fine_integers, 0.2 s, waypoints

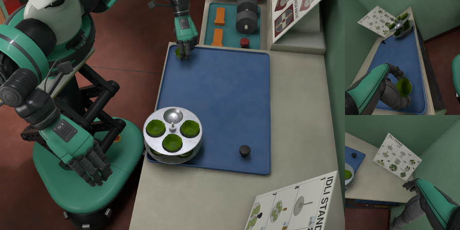R 447 -394 319, 0 0 -100, 99 -10 0, 96, tips 15 -12 123, 21 106 124, 4 106 125, -13 107 122, -28 104 102. L 363 278 34, -1 -1 -100, -67 75 -1, 50, tips 15 -14 124, 24 -78 126, 6 -79 126, -9 -41 65, -21 -39 59. Base. Camera 827 -714 1073, -28 54 -79, 90 44 -1
44712,-39445,31867,-23291,-21034,29,9600,1496,-1204,12306,2110,10565,12424,396,10633,12532,-1253,10669,12163,-2814,10436,10223,36302,27805,3422,11147,-29271,163,4983,1467,-1354,12397,2356,-7782,12585,641,-7891,12560,-949,-4064,6536,-2120,-3893,5893,0,0,0

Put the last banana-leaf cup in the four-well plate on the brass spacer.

44719,-39451,31867,-23292,-21034,29,9600,1492,-1200,12307,2113,10562,12425,393,10631,12533,-1256,10666,12164,-2816,10434,10224,36250,27730,5291,11148,-29270,165,4702,1465,-1559,12414,2355,-7606,12484,642,-7839,12456,-953,-4079,6525,-2120,-3993,5893,-5,2,-1
